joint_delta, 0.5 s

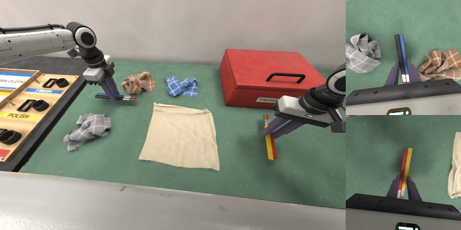R joints 70 73 -72 117 84 -91 55, 391 -343 850, 1 0 -100, 22 98 1, 25. L joints 98 50 -107 83 96 -80 -59, 526 326 849, 1 0 -100, 100 -2 1, 27. Torso joints 308. Base. Head 6 54. Camera 142 7 1267, 58 6 -81, 10 -99 0

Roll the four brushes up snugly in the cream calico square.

R523493520503524461600494 L526464505559511484591493 T502 B500500500
